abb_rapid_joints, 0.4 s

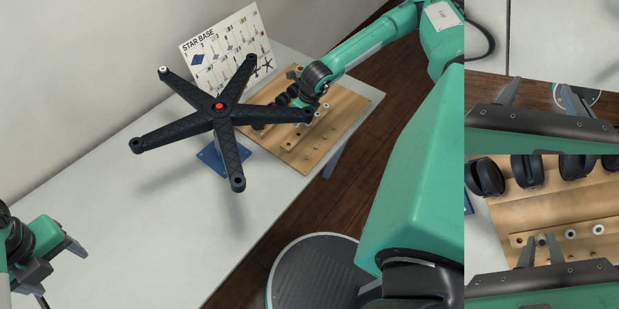R joints 75 73 -102 130 -119 71 -105, 418 -337 89, 13 -3 -99, -20 -98 0, 23. L joints 106 65 -96 97 98 -97 21, 576 420 338, 0 0 -100, -20 -98 0, 72. Torso joints 622. Base. Camera 243 350 843, 32 -47 -82, -85 -52 -3
T_ROB_R: MoveAbsJ [75.4,73.2,-102.4,130.0,-118.7,70.8,-105.5], vmax, fine, tool0;
T_ROB_R: g_MoveTo 22.7;
T_ROB_L: MoveAbsJ [105.5,64.6,-95.9,97.2,97.8,-96.9,21.0], vmax, fine, tool0;
T_ROB_L: g_MoveTo 71.8;
Set_torso [622.1];
Set_base [0.0,0.0,0.0];

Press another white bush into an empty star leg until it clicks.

T_ROB_R: MoveAbsJ [84.8,67.6,-97.9,124.9,-106.3,78.2,-108.1], vmax, fine, tool0;
T_ROB_R: g_MoveTo 0.0;
